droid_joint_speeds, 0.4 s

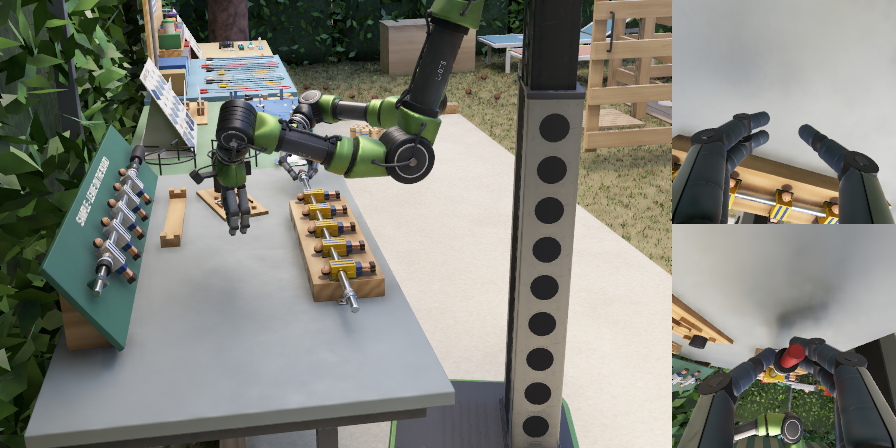R joints 24 9 81 66 -90 137, 490 -217 872, -22 67 -71, -85 -49 -21, 17, tips 0 -17 145, 12 14 146, -12 20 147. L joints 18 12 99 39 -99 112, 543 301 925, 0 1 -100, 50 -87 -1, 31, tips 0 25 145, 12 -24 147, -12 -23 147. Torso joints 680. Base. Camera 121 1869 1514, 12 -93 -35, -99 -12 -3

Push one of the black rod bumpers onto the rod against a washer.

[-0.27, -0.20, 0.27, -0.10, 0.22, 0.16, 0.89, 0.000, -0.003, 0.003, 0.000, 0.000, 0.000, 0.000, 0.005, 0.002, 0.00, 0.00, 0.00, 0.00, 0.00, 0.00, 0.76, 0.000, 0.000, 0.000, 0.000, 0.000, 0.000, 0.000, 0.000, 0.000, 0.000, 0.000, 0.000, 0.000]
